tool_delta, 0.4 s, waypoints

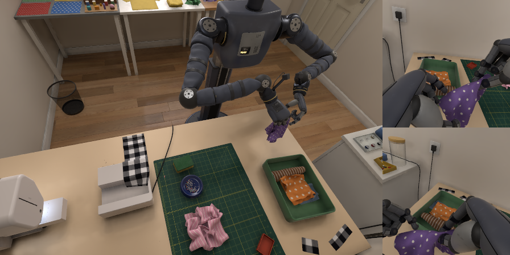R 477 663 535, 45 89 5, 38 -14 -91, 0, tips 13 36 125, 17 49 125, 6 45 63, -10 43 56, -22 42 51. L 529 698 586, -62 68 -39, -48 6 87, 35, tips 15 -13 124, 15 -81 125, 7 -44 74, -10 -40 66, -21 -39 59. Base. Camera 1677, 6 81 58, 100 -8 0

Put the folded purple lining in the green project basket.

R500500499499500499501t504525490i504477488m500500500r500500500l500500500 L503500503503500497489t500493500i500509500m500500499r500500499l501500500 B500500500
